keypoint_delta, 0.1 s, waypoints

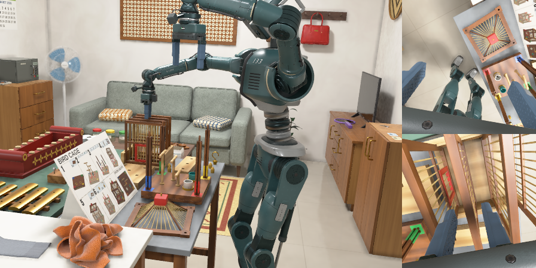R -257 425 2064, -1 100 0, 17 0 99, 34. L -38 92 1300, 0 100 0, -66 0 75, 110. Base. Camera 689, 1 24 97, 100 -5 0

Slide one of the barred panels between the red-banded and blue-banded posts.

R496519500502500501503499501 L500500500502500502499500499 B500500500
